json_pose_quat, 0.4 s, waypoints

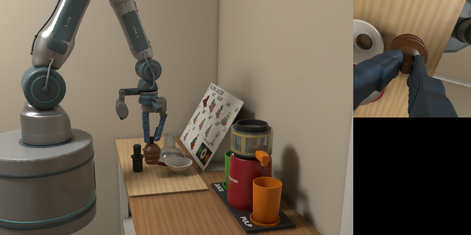R 372 -42 155, 0 0 -100, -95 31 0, 15. Camera -261 -1336 610, 48 84 -25, 87 -50 0
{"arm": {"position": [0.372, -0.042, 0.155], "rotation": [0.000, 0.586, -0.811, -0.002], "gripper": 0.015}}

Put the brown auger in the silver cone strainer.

{"arm": {"position": [0.416, -0.125, 0.269], "rotation": [0.001, 0.586, -0.811, -0.001], "gripper": 0.000}}
